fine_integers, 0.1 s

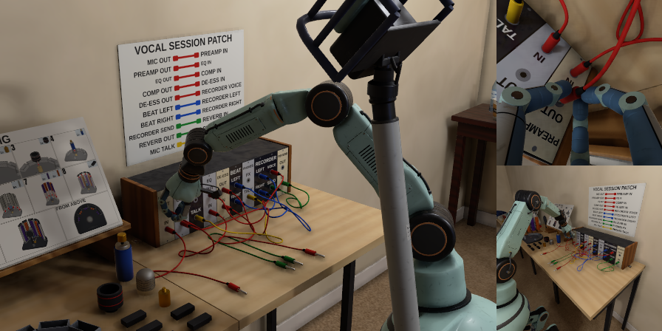R 590 251 107, 46 -1 -89, -21 97 -12, 10, tips 0 -18 145, 6 8 143, -9 7 145. Base. Camera -597 1187 782, 65 -68 -33, -72 -69 0
59021,25094,10667,-3278,26453,-914,1045,0,-1814,14524,640,771,14307,-910,706,14462,0,0,0

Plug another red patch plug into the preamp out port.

59044,25051,10643,-3260,26426,-906,930,0,-1775,14535,723,558,14306,-881,691,14446,2,-1,-1
